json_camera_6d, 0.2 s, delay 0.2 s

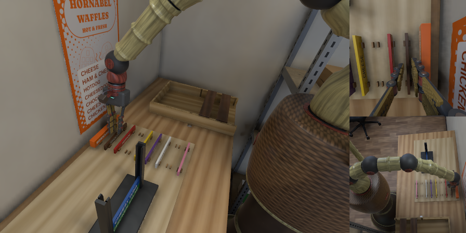R -248 49 786, -16 87 47, -95 -27 18, 19. Camera 574, 13 -81 -57
{"arm": {"position": [-0.248, 0.049, 0.786], "rotation": [-0.282, 0.418, -0.864, -0.946, -0.274, 0.176], "gripper": 0.019}}

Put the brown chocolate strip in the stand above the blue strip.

{"arm": {"position": [-0.252, 0.072, 0.802], "rotation": [-0.282, 0.418, -0.864, -0.945, -0.275, 0.175], "gripper": 0.019}}
